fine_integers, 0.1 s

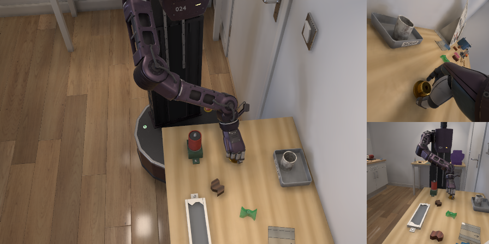R 543 21 21, 0 0 -100, 100 1 0, 29, tips 13 11 105, 12 68 106, 5 37 62, -8 33 56, -18 33 50. Base. Camera 1114 -356 1146, -55 18 -81, 33 94 -1
54348,2069,2123,-22116,-22251,24,2918,1275,1066,10457,1239,6800,10565,524,3689,6222,-834,3348,5551,-1805,3292,4993,0,0,0

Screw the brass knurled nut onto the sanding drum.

54354,2077,2152,-22118,-22247,23,1537,1275,2266,10457,1239,5600,10565,525,3690,6232,-837,3349,5512,-1781,3254,4970,4,2,-2
